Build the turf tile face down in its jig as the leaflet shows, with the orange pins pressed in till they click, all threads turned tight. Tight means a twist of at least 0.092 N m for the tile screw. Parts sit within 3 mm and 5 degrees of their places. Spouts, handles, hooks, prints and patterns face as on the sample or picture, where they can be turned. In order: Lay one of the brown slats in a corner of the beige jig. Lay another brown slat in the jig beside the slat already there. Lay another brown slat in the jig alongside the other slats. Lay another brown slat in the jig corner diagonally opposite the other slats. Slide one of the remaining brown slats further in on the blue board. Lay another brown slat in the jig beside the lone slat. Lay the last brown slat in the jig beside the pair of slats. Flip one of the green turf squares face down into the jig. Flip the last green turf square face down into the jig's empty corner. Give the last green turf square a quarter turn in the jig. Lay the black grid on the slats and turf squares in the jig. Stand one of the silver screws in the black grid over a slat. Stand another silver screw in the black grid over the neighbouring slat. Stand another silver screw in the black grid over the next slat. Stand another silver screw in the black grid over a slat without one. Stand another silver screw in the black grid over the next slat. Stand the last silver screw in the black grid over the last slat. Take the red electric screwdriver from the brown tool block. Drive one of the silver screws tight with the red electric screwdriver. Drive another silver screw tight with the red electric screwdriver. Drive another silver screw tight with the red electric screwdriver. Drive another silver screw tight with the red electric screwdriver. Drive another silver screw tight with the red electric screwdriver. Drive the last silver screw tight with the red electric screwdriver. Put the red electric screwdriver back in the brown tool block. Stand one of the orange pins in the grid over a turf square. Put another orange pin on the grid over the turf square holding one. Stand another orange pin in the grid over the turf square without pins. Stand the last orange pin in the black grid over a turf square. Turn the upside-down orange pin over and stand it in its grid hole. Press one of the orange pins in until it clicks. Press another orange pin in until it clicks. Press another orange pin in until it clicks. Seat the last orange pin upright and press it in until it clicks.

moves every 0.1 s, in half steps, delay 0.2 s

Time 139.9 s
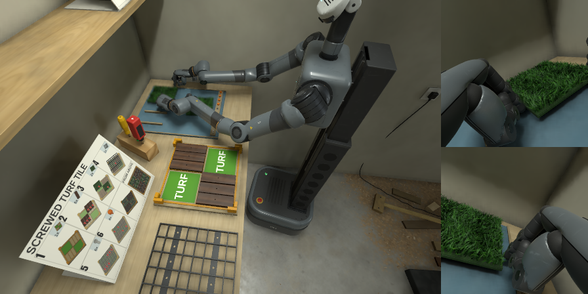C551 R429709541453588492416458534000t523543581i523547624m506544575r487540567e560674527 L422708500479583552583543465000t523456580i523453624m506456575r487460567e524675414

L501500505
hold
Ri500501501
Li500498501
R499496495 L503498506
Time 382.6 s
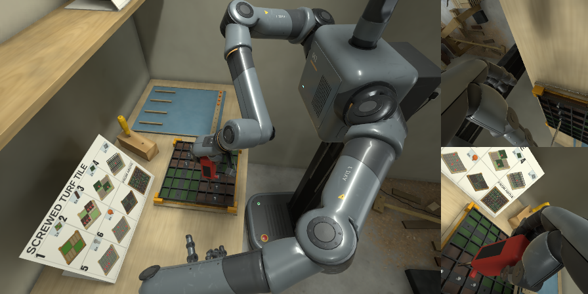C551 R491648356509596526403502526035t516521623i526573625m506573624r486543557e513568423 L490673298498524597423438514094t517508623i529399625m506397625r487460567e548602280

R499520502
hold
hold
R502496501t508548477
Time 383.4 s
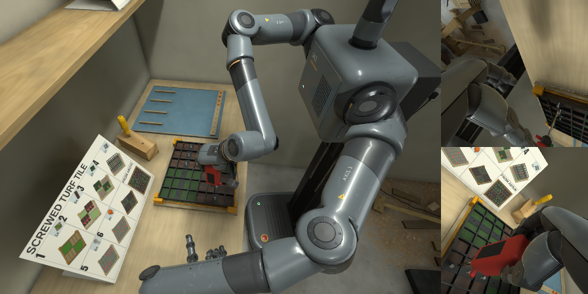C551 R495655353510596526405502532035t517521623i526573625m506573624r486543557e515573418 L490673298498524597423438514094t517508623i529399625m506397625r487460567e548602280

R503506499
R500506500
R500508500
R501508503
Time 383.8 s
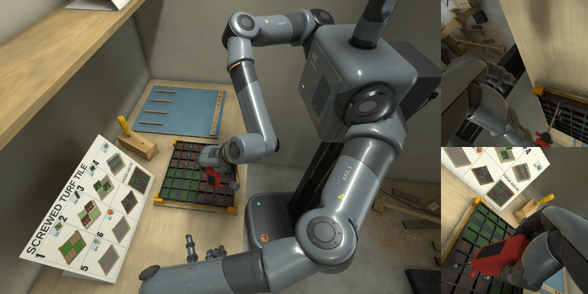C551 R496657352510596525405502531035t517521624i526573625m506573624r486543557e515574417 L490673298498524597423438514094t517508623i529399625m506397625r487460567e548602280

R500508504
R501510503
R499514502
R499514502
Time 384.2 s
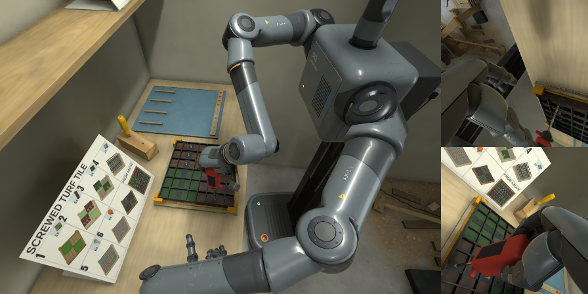C551 R496657352510596524405502531035t517521623i526573625m506573624r486543557e515575417 L490672298498524597423438514094t517508623i529399625m506397625r487460567e548602280

hold
hold
R501514503
hold
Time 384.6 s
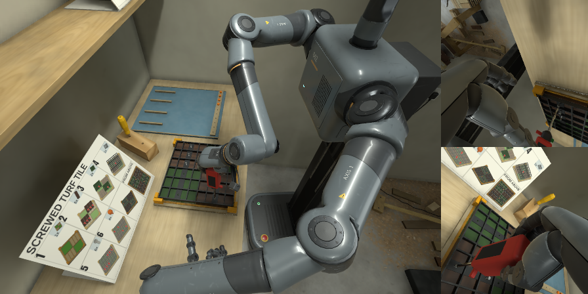C551 R496658352510597524405501531035t516521623i526572625m506573624r486543557e515575417 L490672298498524597423438514094t517508623i529399625m506397625r487460567e548602280

hold
R499514502
hold
hold
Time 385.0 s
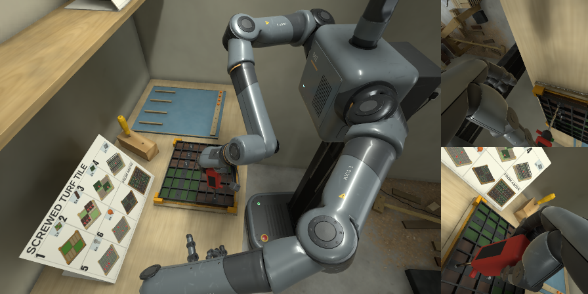C551 R496658352510597524405501531035t516521623i526572625m506573624r486543557e515575417 L490672298498524597423438514094t517508623i529399625m506397625r487460567e548602280

hold
R501512503
hold
R501512503
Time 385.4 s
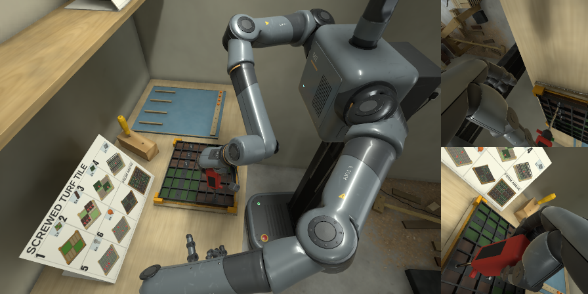C551 R496658352510597524405502531035t516521623i526572625m506573624r486543557e515575417 L490672298498524597423438514094t517508623i529399625m506397625r487460567e548602280

hold
R500512500
hold
hold
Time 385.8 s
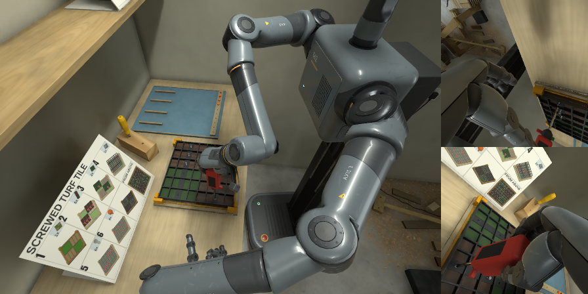C551 R496659352510597524405502531035t516521623i526572625m506573624r486543557e515575417 L490672298498524597423438514094t517508623i529399625m506397625r487460567e548602280

R501512503
hold
hold
hold
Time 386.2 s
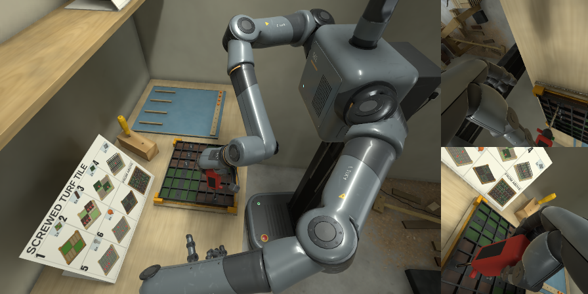C551 R496659352510597524405502531035t516521623i526572625m506573624r486543557e515576417 L490672298498524597423438514094t517508623i529399625m506397625r487460567e548602280

hold
R501510503
R501510503t509548477
R501510503
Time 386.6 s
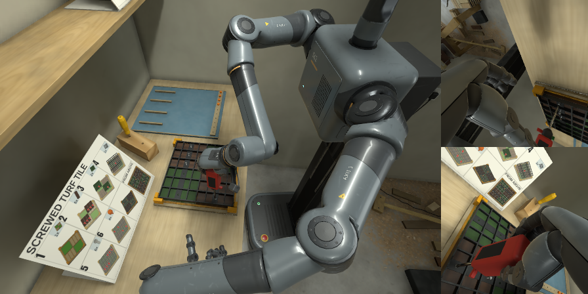C551 R496659352510597524405502531035t516521623i526572625m506573624r486543557e515576417 L490672298498524597423438514094t517508623i529399625m506397625r487460567e548602280

hold
R500510500
R500512500
hold
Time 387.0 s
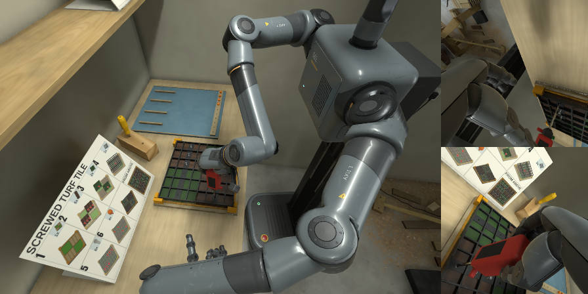C551 R496660352510597524405502531035t517521623i526573625m506573624r486543557e515576417 L490672298498524597423438514094t517508623i529399625m506397625r487460567e548602280

hold
hold
R501510503
R501510503
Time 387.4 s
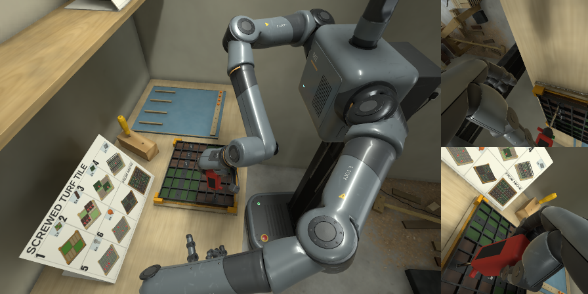C551 R496660352510597524405502531035t517521623i526573625m506573624r486543557e515576417 L490672298498524597423438514094t517508623i529399625m506397625r487460567e548602280

R501510503
R501510503
hold
R501510503
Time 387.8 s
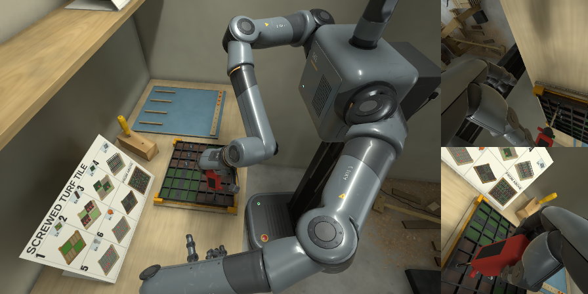C551 R496660352510597524405502531035t517521623i526573625m506573624r486543557e515576417 L490672298498524597423438514094t517508623i529399625m506397625r487460567e548602280

hold
R499510502
hold
R502510501
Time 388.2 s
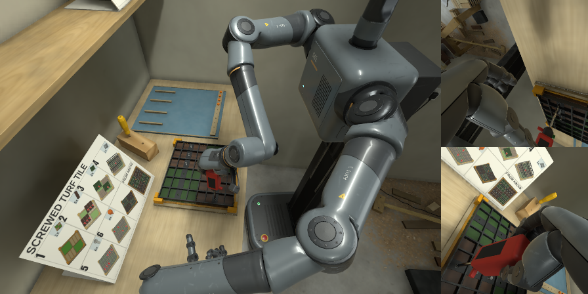C551 R496660352510597524405502531035t517521623i526573625m506573624r486543557e515576417 L490672298498524597423438514094t517508623i529399625m506397625r487460567e548602280

R502510501500500500500
hold
hold
hold
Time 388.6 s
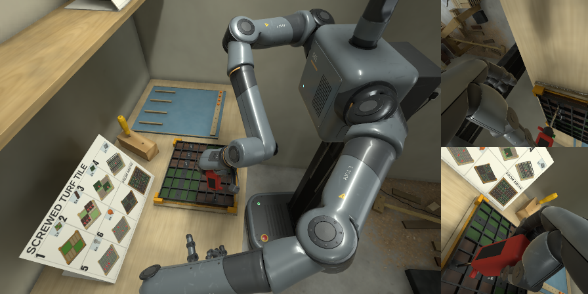C551 R496661352510597524405502531035t516521623i526572625m506573624r486543557e515577417 L490672298498524597423438514094t517508623i529399625m506397625r487460567e548602280

R501512503
hold
Rt514549477i498475491
hold
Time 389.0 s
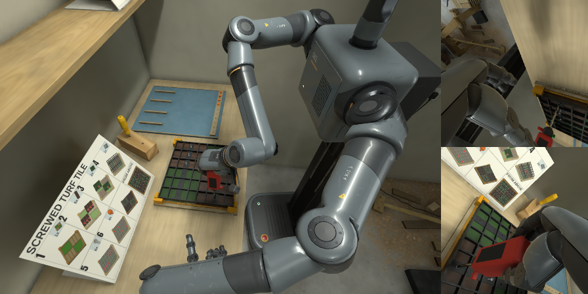C551 R496661352509597524405501530035t512520623i526570625m506573624r486543557e515577417 L490672298498524597423438514094t517508623i529399625m506397625r487460567e548602280

Rt518550477i498478492
hold
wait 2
R502504501499496497500t518551477e500494500
R502500501499486497500
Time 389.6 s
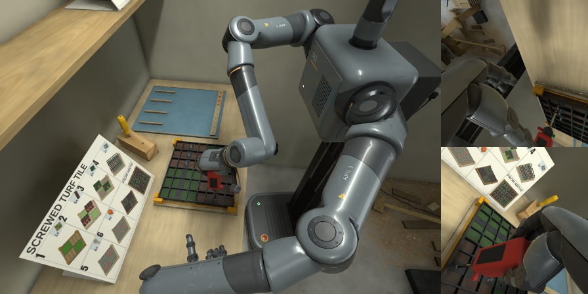C551 R496661352508597524404501529035t511519623i526569624m506572624r486543557e515576417 L490672298498524597423438514094t517508623i529399625m506397625r487460567e548602280

R502498501501478498500
R502498501501472498500
R502498501500468500500t514552475i498476492m500476490
R500498500499468502500
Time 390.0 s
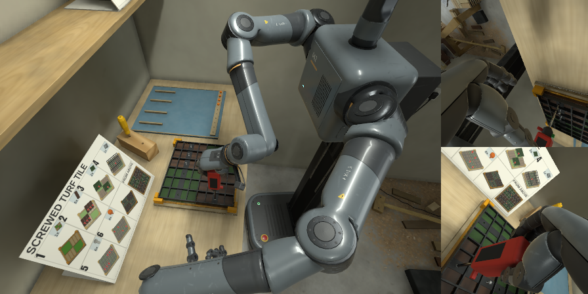C551 R496661352506597525402502517035t516519623i526570624m506571624r486543557e514574419 L490673298498524597423438514094t517508623i529399625m506397625r487460567e548602280

R498496499499474502500t508551475i498474491
R497494501501478503500t505550476e498484511
R497492501501482503500
R500486500499486502500t502549477i498472490m500478490
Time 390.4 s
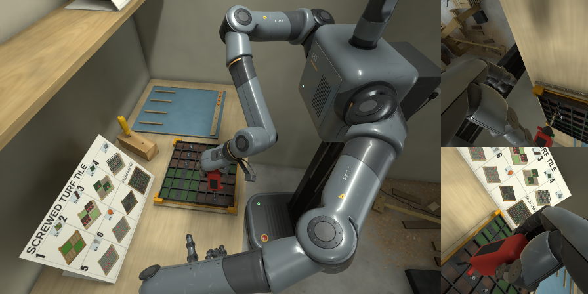C551 R496660352501597526400503493034t525520623i526572625m506569624r486543557e512572424 L490672298498524597423438514094t517508623i529399625m506397625r487460567e548602280

R501476503499496502500
R502470508499504502500
R503476518499518502500t501549477
R502486529500530500500
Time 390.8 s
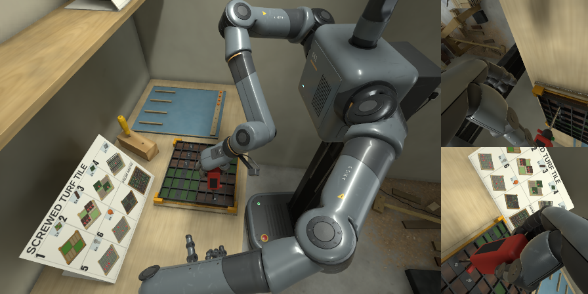C551 R496658352498597526401503484034t525520623i526573625m506569624r486543557e512569426 L489673298498524597423438514094t517508623i529399625m506397625r487460567e548602280

R503494534500536500500t500549477e500498504
R502498536500536500500e500498504
R502500536502536501500e499502502
R501500535501534498500e497504505
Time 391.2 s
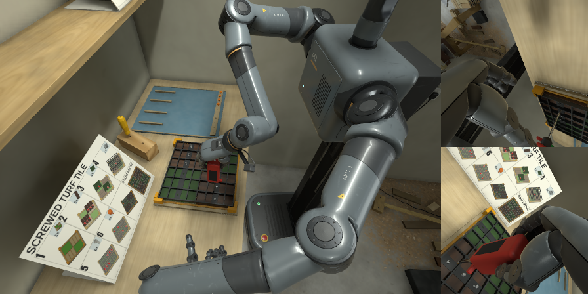C551 R496655358503597525400502503034t523520623i526572625m506570624r486543557e512567428 L490673298498524597423438514094t517508623i529399625m506397625r487460567e548602280

R502500529501528498500t502549478i498473491
R502498520500520500500
R501498510
hold
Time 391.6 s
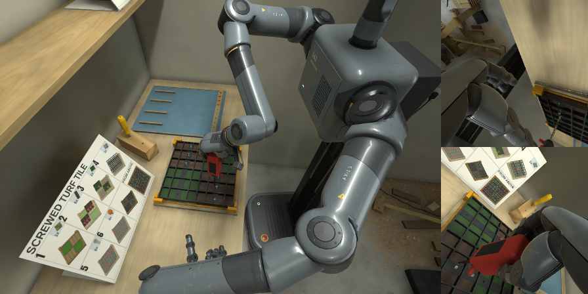C551 R496655365509596525404502527035t521520623i526572625m506571624r486543557e511568430 L490672298498524597423438514094t517508623i529399625m506397625r487460567e548602280

hold
hold
R502500497501502498500
R504504493
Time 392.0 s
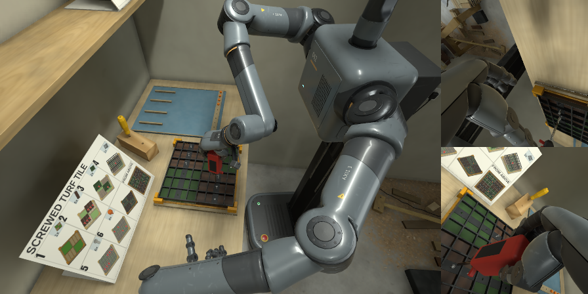C551 R497655366510597524405502531035t518520623i526572625m506571625r486543557e511568430 L490673298498524597423438514094t517508623i529399625m506397625r487460567e548602280

R503506495501500498500
R501506498
R502506501
R501508503t504549478
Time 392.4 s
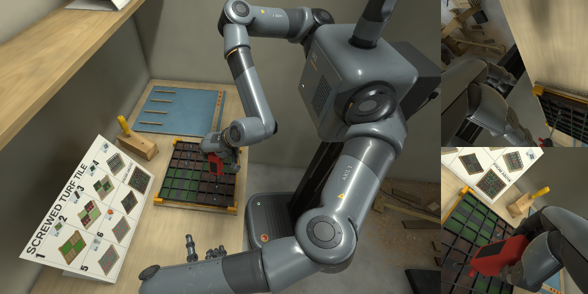C551 R497656365511596525405503532035t518520623i526572625m506571625r486543557e511569429 L490673298498524597423438514094t517508623i529399625m506397625r487460567e548602280

R501508503
R501508503
R502510501
R502512501
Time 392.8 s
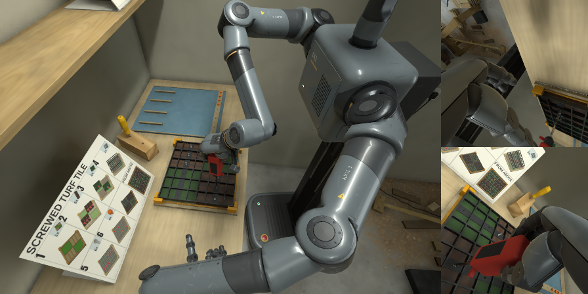C551 R497657365511596525405503531035t517520623i526572625m506572625r486543557e511570428 L490673298498524597423438514094t517508623i529399625m506397625r487460567e548602280

R502514501
hold
Rm500474489
R503512502
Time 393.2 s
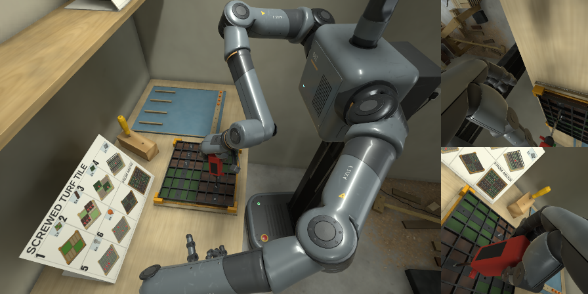C551 R497658365510596525405502531035t514520623i526571625m506572625r486543557e511570428 L490672298498524597423438514094t517508623i529399625m506397625r487460567e548602280

hold
hold
R502512501
Rt510549478
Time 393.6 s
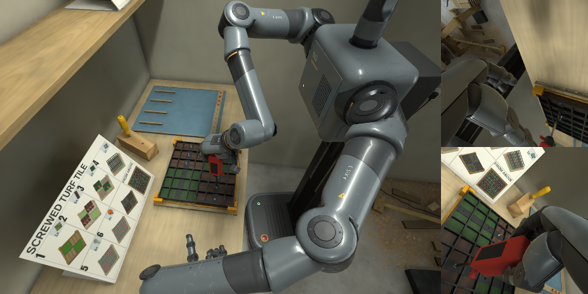C551 R497658365510596525405502531035t514520623i526571625m506572625r486543557e511570428 L490672298498524597423438514094t517508623i529399625m506397625r487460567e548602280

R502512501
hold
R502512501
R502512501
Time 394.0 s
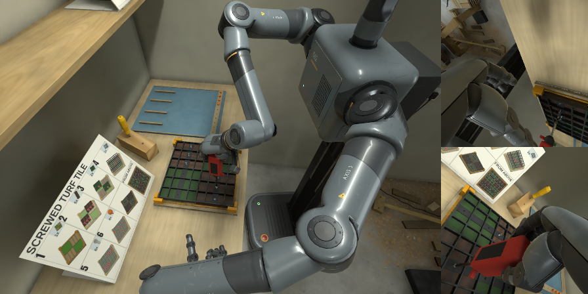C551 R497658365510596525405502531035t515520623i526571625m506572625r486543557e511571428 L490672298498524597423438514094t517508623i529399625m506397625r487460567e548602280

hold
hold
R502512501
hold
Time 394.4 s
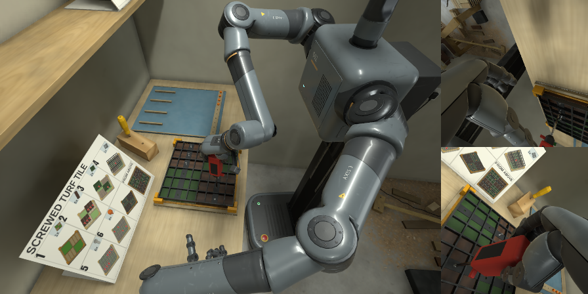C551 R497659365511596525405502531035t515520623i526571625m506572624r486543557e511571428 L490672298498524597423438514094t517508623i529399625m506397625r487460567e548602280

hold
hold
hold
R502510501
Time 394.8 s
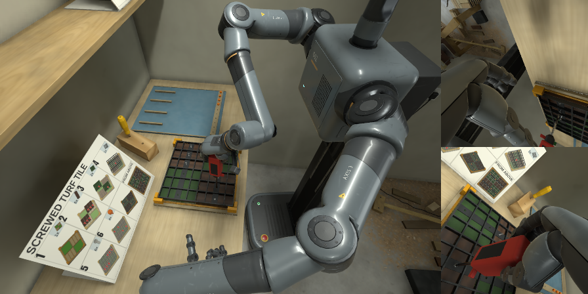C551 R497659365511596525405502531035t516520623i526571625m506572624r486543557e511571428 L490672298498524597423438514094t517508623i529399625m506397625r487460567e548602280

R502510501
hold
R501510503
hold
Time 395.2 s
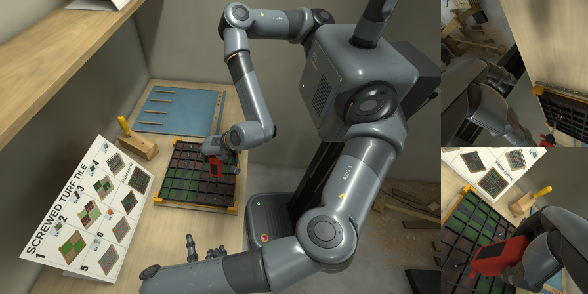C551 R497659365511596525405502531035t516520623i526571625m506572624r486543557e511571428 L490672298498524597423438514094t517508623i529399625m506397625r487460567e548602280

R502510501
R502510501
hold
hold
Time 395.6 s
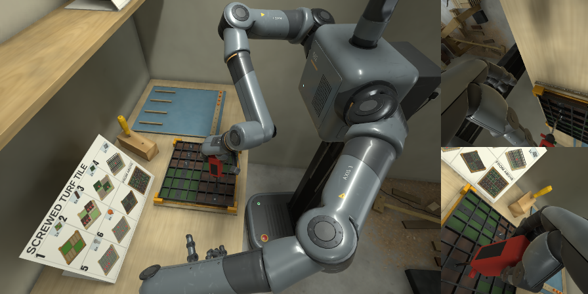C551 R497660365511596525405502531035t516520623i526571625m506572624r486543557e511571428 L490672298498524597423438514094t517508623i529399625m506397625r487460567e548602280

hold
R502510501t510549478
hold
hold
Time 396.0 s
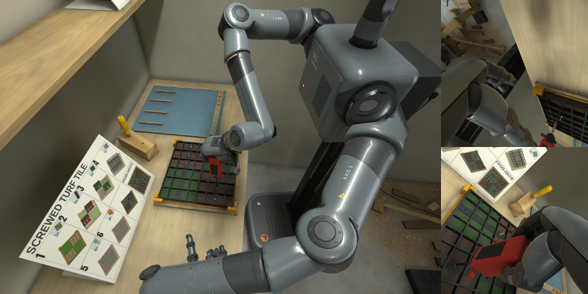C551 R497660365511596525405502531035t516520623i526572625m506572624r486543557e511572428 L490672298498524597423438514094t517508623i529399625m506397625r487460567e548602280

R499510502
hold
hold
R499510502
